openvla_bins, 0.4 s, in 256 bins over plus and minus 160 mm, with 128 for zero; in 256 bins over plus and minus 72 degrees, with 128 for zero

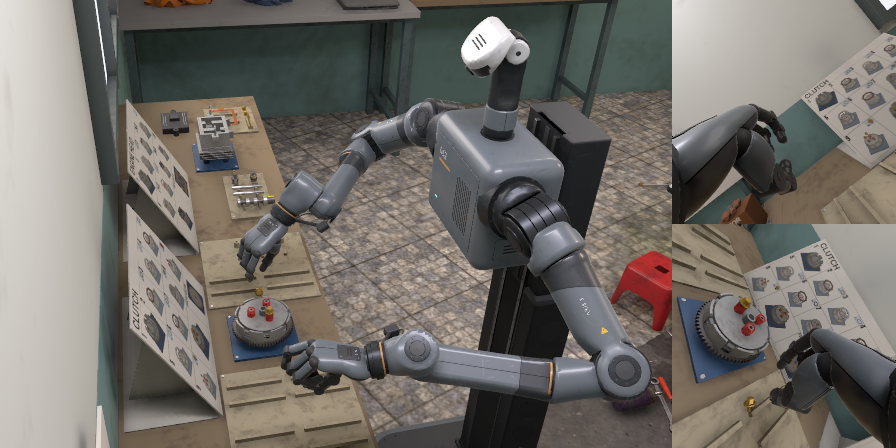R -187 108 1741, -28 74 61, -66 31 -68, 17, tips 17 23 124, 26 70 125, 6 44 75, -13 40 67. L -71 276 1308, -68 63 37, 73 54 42, 13, tips 17 -26 108, 26 -67 110, 6 -44 75, -13 -40 67. Base. Camera 1154, 4 -83 -55

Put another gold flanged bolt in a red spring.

127 132 148 129 135 131 47 128 128 128 128 128 128 128 128 128 128 128 128 128 128 128 128 128 128 35 128 128 128 128 128 128 128 128 128 128 128 128 128 128 128
